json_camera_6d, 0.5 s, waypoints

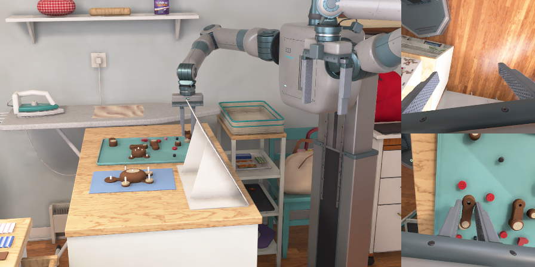R -54 -5 2325, 1 96 29, -100 3 -8, 28. L 321 -77 1429, 1 96 29, 48 25 -84, 128. Base. Camera 736, -1 -96 -29
{"right": {"position": [-0.054, -0.005, 2.325], "rotation": [0.089, 0.284, -0.955, -0.996, 0.033, -0.083], "gripper": 0.028}, "left": {"position": [0.321, -0.077, 1.429], "rotation": [0.875, -0.146, 0.462, 0.485, 0.248, -0.839], "gripper": 0.128}, "base": [0.000, 0.000, 0.000]}

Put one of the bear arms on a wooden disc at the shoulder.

{"right": {"position": [-0.184, 0.023, 2.164], "rotation": [-0.141, 0.285, -0.948, -0.990, -0.033, 0.137], "gripper": 0.028}, "left": {"position": [0.321, -0.077, 1.429], "rotation": [0.875, -0.144, 0.463, 0.485, 0.249, -0.838], "gripper": 0.128}, "base": [0.000, 0.000, 0.000]}
